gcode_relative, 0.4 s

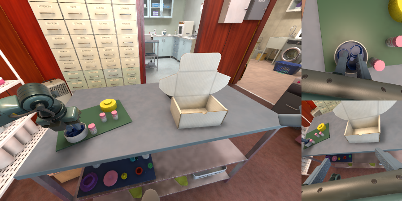R 282 -297 261, 68 41 -60, 41 -90 -15, 110. L 433 323 52, 33 8 -94, 23 -97 0, 22. Base. Head 0 34. Camera 118 0 407, 83 0 -57, 0 -100 0

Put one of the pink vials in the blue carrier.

T2 G91 G1 X1.0 Y-8.8 Z45.6 A0.0 B-0.1 C4.8 S41.9
